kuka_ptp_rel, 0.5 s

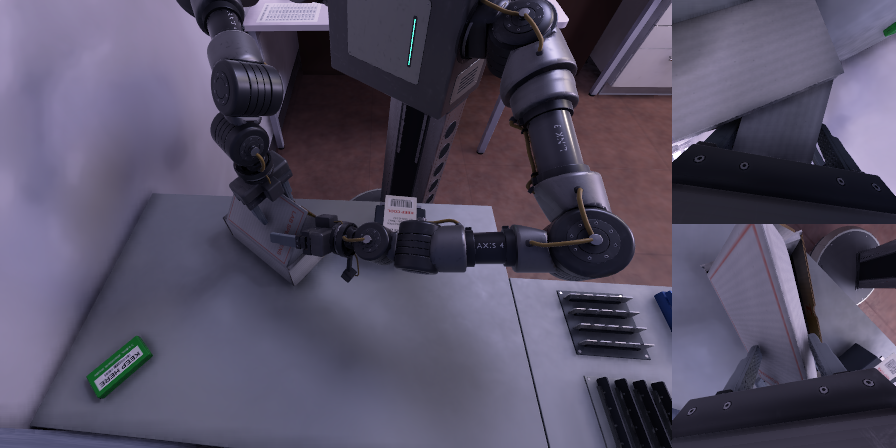R joints 109 -12 -118 71 -65 33 84, 528 44 151, -9 0 -100, -100 -1 9, 65. L joints 61 50 -86 110 -12 3 26, 534 97 113, 33 -88 -35, 82 8 57, 91. Torso joints 711. Base. Camera 720 458 701, -38 -43 -82, -70 71 -5

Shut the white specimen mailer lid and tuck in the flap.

R: PTP_REL {A1 -0.22, A2 2.38, A3 2.64, A4 9.36, A5 1.23, A6 -10.55, A7 6.40}
R: GRIP(64.5)
L: PTP_REL {A1 8.35, A2 8.06, A3 0.61, A4 1.31, A5 -12.54, A6 9.66, A7 -1.17}
L: GRIP(70.2)
